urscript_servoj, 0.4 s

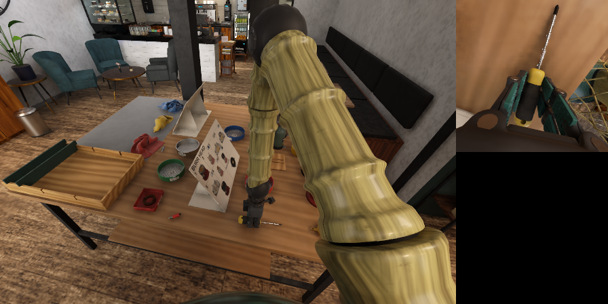R joints 121 2 -3 125 -17 4 -59, 540 -257 34, 0 -1 -100, -95 30 0, 31. Torso joints 760. Base. Head -16 40. Camera 132 -24 818, 74 -21 -64, -27 -96 0
servoj([2.1161, 0.0353, -0.0519, 2.1765, -0.2951, 0.0653, -1.0251])
rq_move(185)
set_torso([0.760])
set_base([0.000, 0.000, 0.0000])
set_head([-0.2779, 0.6978])

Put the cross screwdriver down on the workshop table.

servoj([2.1028, 0.0430, -0.0494, 2.1684, -0.2985, 0.0698, -1.0262])
rq_move(255)
set_base([0.000, 0.000, 0.0001])
set_head([-0.2766, 0.6975])
